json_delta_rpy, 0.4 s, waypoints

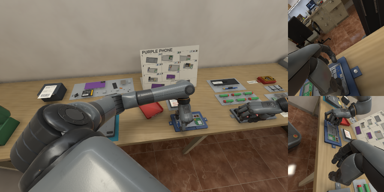R 651 -221 100, 0 -1 -100, -24 97 -1, 21, tips 17 28 124, 25 66 125, 6 66 125, -14 66 121. L 474 51 21, 0 -1 -100, 65 76 -1, 26, tips 17 -18 108, 27 -76 110, 6 -44 66, -13 -42 59. Base. Head 36 49. Camera 113 46 606, 53 38 -76, 59 -81 0

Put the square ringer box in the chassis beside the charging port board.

{"right": {"thumb": {"thumb_x": 0.2, "thumb_y": 0.7, "thumb_z": 0.1}, "index": {"index_x": -0.3, "index_y": -0.2, "index_z": 0.2}, "ring": {"ring_x": -0.4, "ring_y": -0.1, "ring_z": 0.0}}, "left": {"position": {"x": -0.3, "y": -0.6, "z": 4.0}, "grip": 0.25, "thumb": {"thumb_x": 0.0, "thumb_y": -1.0, "thumb_z": -1.0}, "index": {"index_x": 0.0, "index_y": 1.9, "index_z": -1.0}, "middle": {"middle_x": 0.0, "middle_y": 0.7, "middle_z": 8.2}, "ring": {"ring_x": 0.1, "ring_y": 1.9, "ring_z": 7.6}}, "head": {"pan": -0.1, "tilt": 0.0}}
